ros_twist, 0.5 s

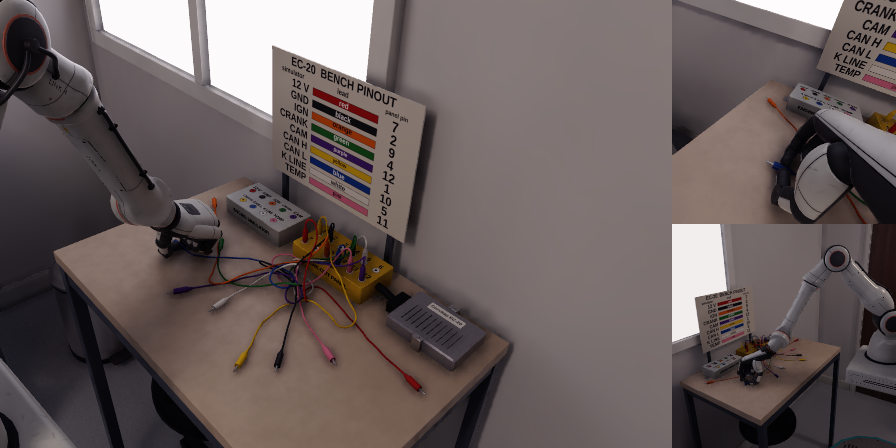R 619 313 -3, 0 34 -94, 100 -1 0, 0, tips 25 53 154, 26 77 155, 9 64 89, -14 60 80, -31 59 72. Base. Camera 57 -570 778, 65 51 -57, 65 -76 6

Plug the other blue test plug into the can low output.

twist: {linear: {x: 0.033, y: -0.008, z: 0.108}, angular: {x: -0.26, y: -0.29, z: 0.27}}
gripper: {position: 0.000}
thumb: {thumb_x: -0.003, thumb_y: -0.025, thumb_z: 0.016}
index: {index_x: -0.005, index_y: 0.024, index_z: 0.017}
middle: {middle_x: 0.000, middle_y: 0.003, middle_z: -0.004}
ring: {ring_x: 0.000, ring_y: 0.002, ring_z: -0.006}
little: {little_x: -0.001, little_y: 0.002, little_z: -0.004}
cmd_vel: {linear: {x: 0.000, y: 0.000}, angular: {z: 0.000}}
